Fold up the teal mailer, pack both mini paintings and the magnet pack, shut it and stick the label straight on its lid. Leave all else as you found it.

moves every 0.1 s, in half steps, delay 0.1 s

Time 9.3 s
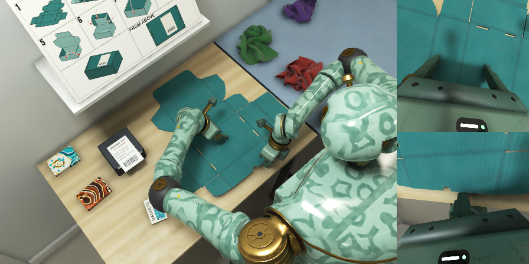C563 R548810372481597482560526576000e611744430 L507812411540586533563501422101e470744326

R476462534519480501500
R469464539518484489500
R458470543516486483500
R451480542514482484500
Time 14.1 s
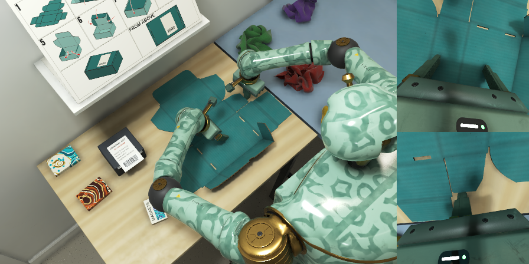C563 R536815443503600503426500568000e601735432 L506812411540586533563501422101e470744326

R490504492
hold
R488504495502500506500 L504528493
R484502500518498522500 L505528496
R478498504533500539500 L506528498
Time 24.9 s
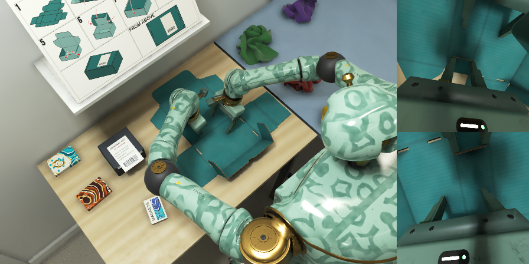C563 R509813413473594478436500577080e594744426 L488799407510599509564500424054e468725334

R503492487501500498495 L465458464460502498540e518466526
R504486447503500497500 L465484462472502497530
R508484407507498494490 L471502471489500499500
R511492395506498492500 L482528478
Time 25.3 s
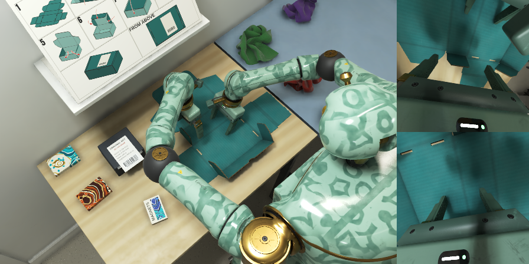C563 R510812405475595480436500576070e593743426 L481792401510599489564485424110e469721336

R509496411506498492500 L491546490
R507504442 L498560499
R505508465501500498500 L500558500
R503512482 L502538499
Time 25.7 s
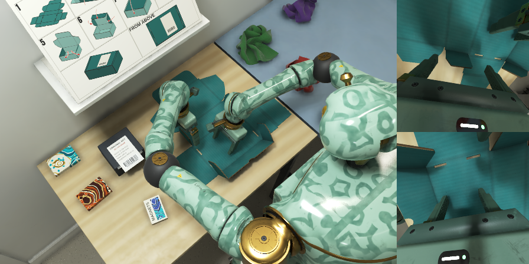C563 R512811389479596483435499576070e589743424 L479802399510599488564484425110e471728336

R500514492 L501514498
R499516498 L506500490
R502516499 L511498480
R502516501 L512488482
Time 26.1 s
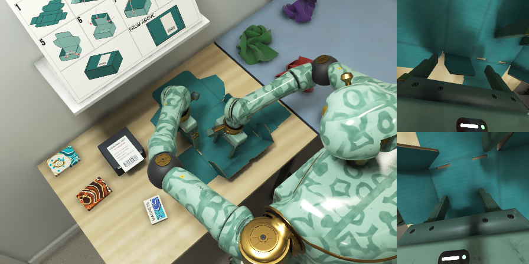C563 R512813387480596483435500576070e589744423 L480805397510599488564485425110e470728335

L511478487499498498500
L511472489498496499500
L513470486
L516470481498496499500
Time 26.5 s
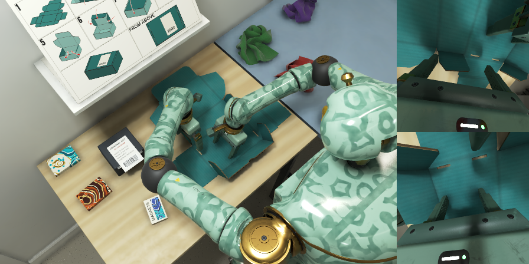C563 R512814387480596483435500576070e589744423 L483800394510599488565484426110e467725332

L521470478
L524474475498496499500
L528478472497496497500e483476484
Re496500499 L530482465497496497500
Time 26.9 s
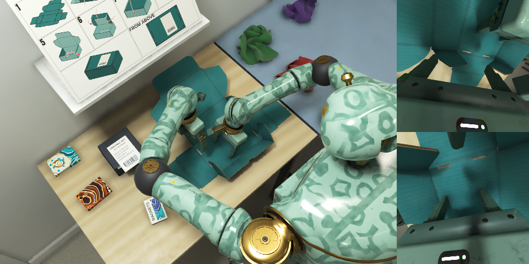C563 R512814387480596483435500576070e589744423 L487794390511599488567484428110e463720329

L533486460497496497500
L535492459497496497500
L535500461497496497500
L532506464497496497500
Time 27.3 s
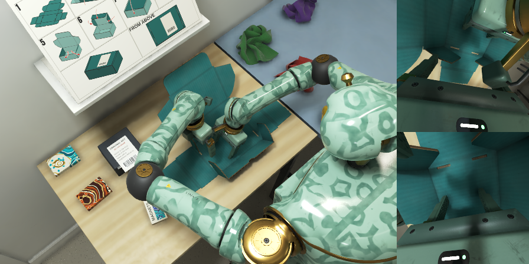C563 R512814387480596483435500576070e589743424 L494791382512599488569483430110e460717324

L530510465
L525516468498498499500
L520520476498496499500
L513516486
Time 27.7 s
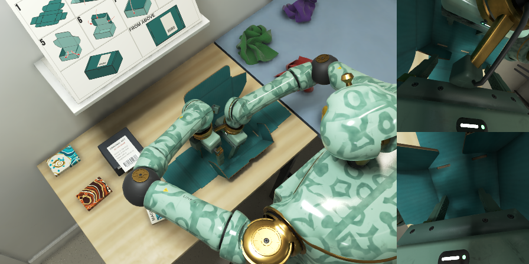C563 R512814387480596483435500576070e589743424 L500793376513599488571483431110e459718322

L503510495
hold
hold
R502488499 L499512498
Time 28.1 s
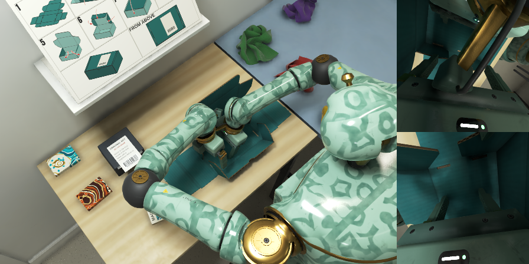C563 R512814387480596483435500576070e589743424 L501794375512599489571483432110e459718322

R507458496498504499469 L499516498
R524432475488522501500 L499516498495500497500
R546428450480538501460
R562438429473548501469
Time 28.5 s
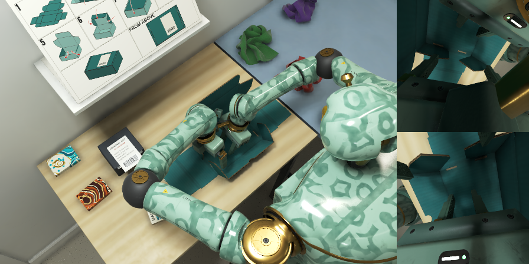C563 R518802382477595479447506584010e593739428 L501794375512599489571484432109e459719322

R568452415473550501490
R568472409475550501500
R563494412477546500500
R540532443483532498500
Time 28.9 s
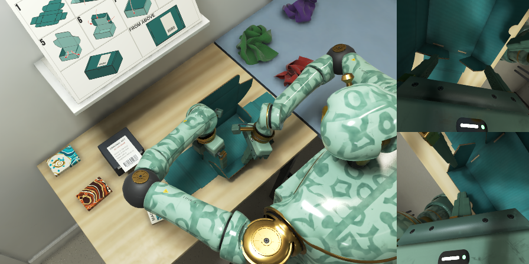C563 R532795363467590472480522595000e602742430 L501794375512599489571484432109e459719322

R514562482491516498500
R486548516
R471514537
R469494538
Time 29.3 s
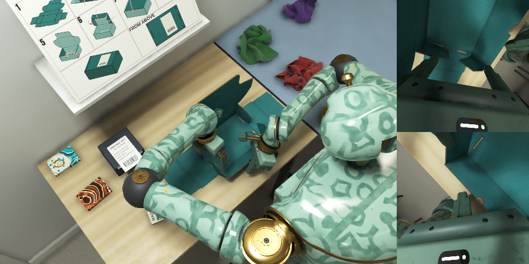C563 R531803364465589471487526596000e605747428 L501794375512599489572484432109e459719322

R477490529
R480488524
R479490522
R479494522
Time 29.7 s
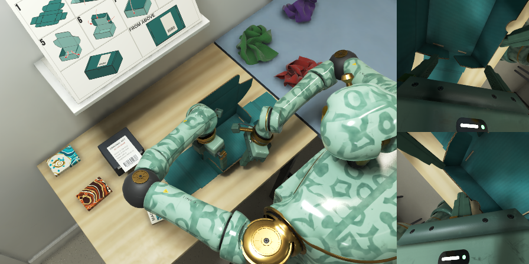C563 R527801370465589471487526596000e603744429 L501794375512599489572484432109e459719322

R483496521
R488498516
R492500510 L501516496498500499500
L501530496512502513500
